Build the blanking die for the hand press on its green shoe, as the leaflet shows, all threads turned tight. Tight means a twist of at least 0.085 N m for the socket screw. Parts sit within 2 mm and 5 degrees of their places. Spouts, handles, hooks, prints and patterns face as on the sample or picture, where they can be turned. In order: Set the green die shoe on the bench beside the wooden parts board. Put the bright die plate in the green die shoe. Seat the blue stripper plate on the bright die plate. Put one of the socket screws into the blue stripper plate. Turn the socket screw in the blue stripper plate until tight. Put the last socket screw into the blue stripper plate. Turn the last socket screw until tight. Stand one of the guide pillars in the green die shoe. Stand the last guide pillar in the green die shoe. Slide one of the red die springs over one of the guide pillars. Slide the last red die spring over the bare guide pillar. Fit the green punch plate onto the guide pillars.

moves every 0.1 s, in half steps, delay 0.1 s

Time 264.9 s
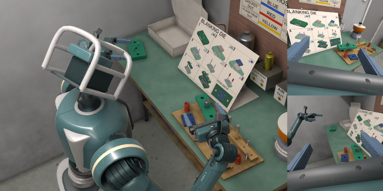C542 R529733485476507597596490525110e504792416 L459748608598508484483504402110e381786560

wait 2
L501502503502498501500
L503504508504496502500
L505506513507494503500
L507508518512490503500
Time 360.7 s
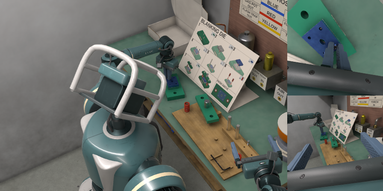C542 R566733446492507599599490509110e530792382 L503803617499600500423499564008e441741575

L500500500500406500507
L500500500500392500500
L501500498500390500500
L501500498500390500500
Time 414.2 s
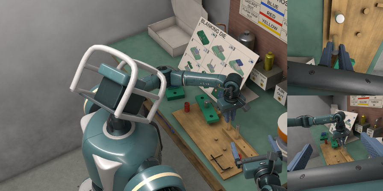C542 R566733446492507599599490509110e530792382 L567794527500600501406500467015e496747551

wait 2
L500476500
L498450504501500498500
L493438527503498488500
L485440557507498477500
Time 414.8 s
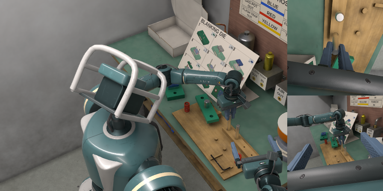C542 R566733446492507599599490509110e530792382 L567789527500600501406501467015e497745552

L476458583512498472500
L468482597513500473500
L465494604515500476500
L465496604517498481500
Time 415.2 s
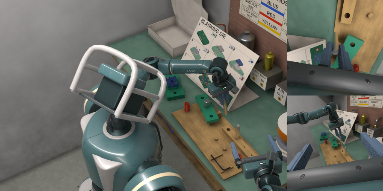C542 R566733446492507599599490509110e530792382 L562780544520598509408521467015e482742564

L461498603517496485500
L459498602515496489500
L455498601514498493500
L453498602514498497500
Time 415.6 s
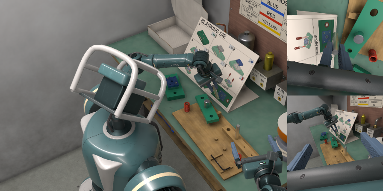C542 R566733446492507599599490509110e530792382 L554780567531593521412536469015e464741572

L450498598511496500500
L447500595507496505500
L443500595504496510500
L442500593501496513500
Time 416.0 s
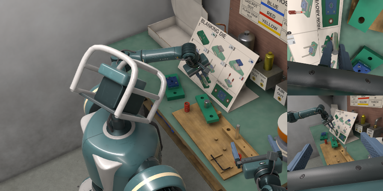C542 R566733446492507599599490509110e530792382 L543780590531591529413539470015e452739575

L440500590496496514500
L440500590491496516500
L439500589486498518500
L438500585483498519500
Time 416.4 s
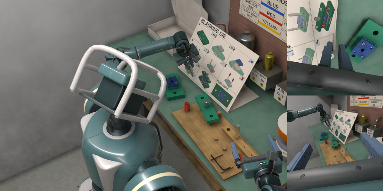C542 R566733446492507599599490509110e530792382 L530780610519594526410528467015e447737575

L433500572482498516500
L429502555480498516500
L436516527482500512500
L446530504483500510500
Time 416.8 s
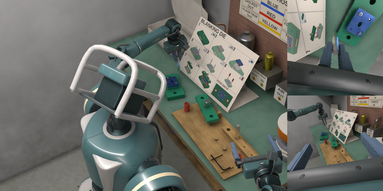C542 R566733446492507599599490509110e530792382 L515781626506599512408510462015e452735575

L458534496485498509500
L473528497491498507500
L488516497495500502500
L496506498
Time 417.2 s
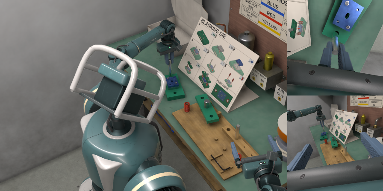C542 R566733446492507599599490509110e530792382 L506787627500600501408500461015e451736575

L500498500500500500500
hold
hold
L499502502
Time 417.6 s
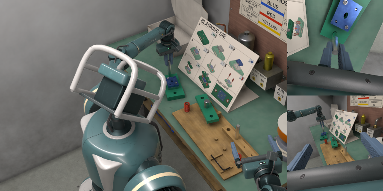C542 R566733446492507599599490509110e530792382 L505788627499600500408500462015e451737575

L501506503
L501508503
L500508500
L500510500
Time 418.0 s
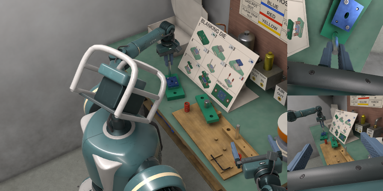C542 R566733446492507599599490509110e530792382 L505789627499600500408500462015e451737575

L500514500
L498518499
L498518499499500502500
hold
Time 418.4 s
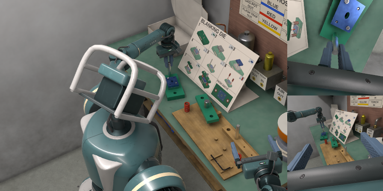C542 R566733446492507599599490509110e530792382 L505791627500600501408500461015e451738575

hold
hold
L497526501
L497534501
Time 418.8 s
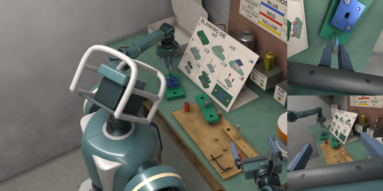C542 R566733445492507599599490509110e530792382 L505792627499600501408500461015e452738575

L497540501498500504500
L497548501
L497550501
L496548500
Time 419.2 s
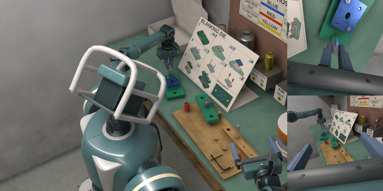C542 R566733445492507599599490509110e530792382 L505795627499600501408500461015e452739575

L496546500
L496550500498502506500
hold
hold
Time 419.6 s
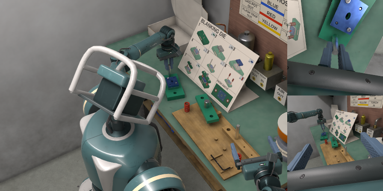C542 R565733445492507599599490509110e530792382 L505795627499600501408500461015e453740574

hold
L498526499498500504500
L500504500499500502515
L500500500500500500500
L501498498
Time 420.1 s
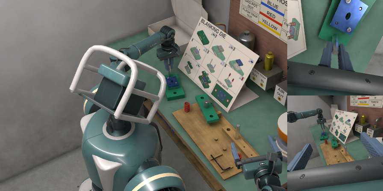C542 R566733446492507599599490509110e530792382 L505796627499600501408499461017e452739575

hold
hold
hold
hold
hold
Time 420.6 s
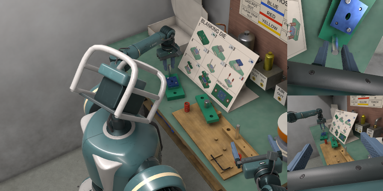C542 R566733446492507599599490509110e530792382 L505795627499600501408499461030e451739575

L500476500
L503450499503500499504
L513434484510500496500
L526432465519500491500
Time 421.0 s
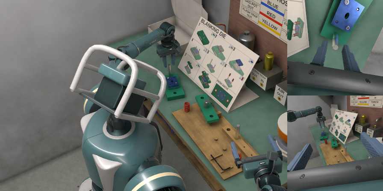C542 R566733446492507599599490509110e530792382 L506788626500600503408501461034e451737575

L541448444523500486500
L553470425524498484500
L558486414520500483500
L559492412517500481500
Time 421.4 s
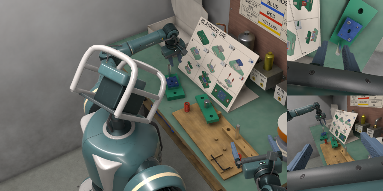C542 R566733446492507599599490509110e530792382 L516778613511597521409518463034e441735575

L561496413515500480500
L561498411510502480500
L560498408505502483500
L560498408500502485500
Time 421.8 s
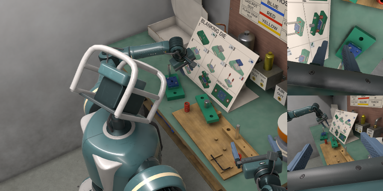C542 R566733446492507599599490509110e530792382 L529777593525592530413535466034e440736575

L560498408497502488500e546506500
L558498407493502491500e555506497
L557498407490502494500e561516493
L557500407489502495500e567518489
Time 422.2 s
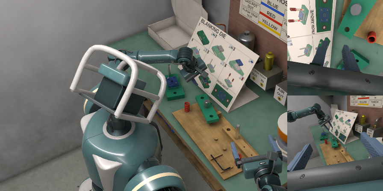C542 R566733446492507599599490509110e530792382 L542776572533590527416541466034e450738575

L557500407487502499500
L557498405486502503500
L554500408484500506500
L552500407484500513500
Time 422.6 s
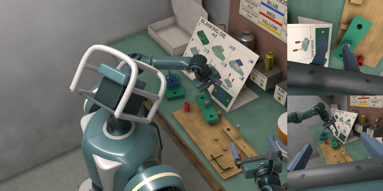C542 R566733446492507599599490509110e530792382 L554776551533593517415537462034e466742571

L550500406484500517500
L551500404485500520500
L548506412488500523500
L542512420490500524500
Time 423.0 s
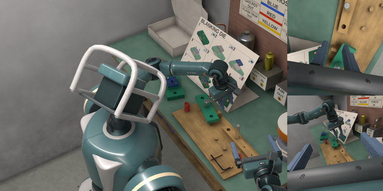C542 R566733446492507599599490509110e530792382 L565776530519598506411520459034e487742561

L535518432493500521500
L527524446495500517500
L518526462496500516500
L513524475497500512500
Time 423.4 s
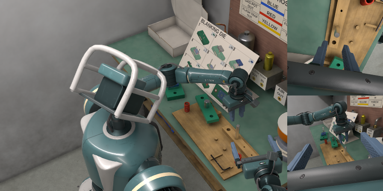C542 R566733446492507599599490509110e530792382 L572781516503600501409503458034e502741547

L507514488
hold
hold
hold
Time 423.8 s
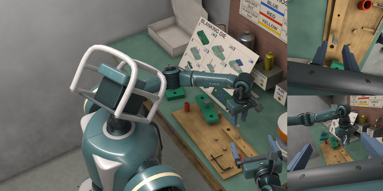C542 R566733446492507599599490509110e530792382 L573783513499600500409500458034e506742542

hold
L500516500
L500532500
L499540502
L499540502
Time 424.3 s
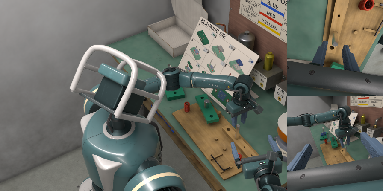C542 R566733446492507599599490509110e530792382 L573787513500600500409500458034e505743542

L500532500
L500524500
L500514500
hold
